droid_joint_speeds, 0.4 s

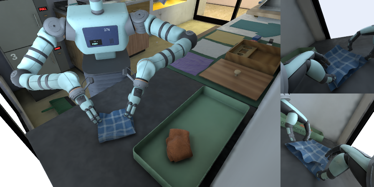R joints 57 47 -45 114 39 -63 87, 591 -57 803, 25 42 -87, 93 14 34, 47, tips 13 9 105, 18 69 105, 3 68 106. L joints 83 60 -71 109 60 -49 95, 596 67 815, 2 -45 -89, -98 16 -11, 30, tips 13 -18 105, 18 -61 105, 3 -61 105. Torso joints 127. Base. Camera 1064 33 1310, -75 15 -65, 21 98 -1

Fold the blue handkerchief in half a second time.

[0.00, 0.00, 0.00, 0.00, 0.00, 0.00, 0.00, 0.34, -0.002, 0.003, 0.000, 0.000, 0.000, 0.000, 0.000, 0.000, 0.000, -0.10, -0.07, 0.00, -0.06, -0.14, 0.05, 0.01, 0.62, 0.000, 0.000, 0.000, 0.000, 0.000, 0.000, 0.000, 0.000, 0.000, 0.000, 0.000, 0.000, 0.000]
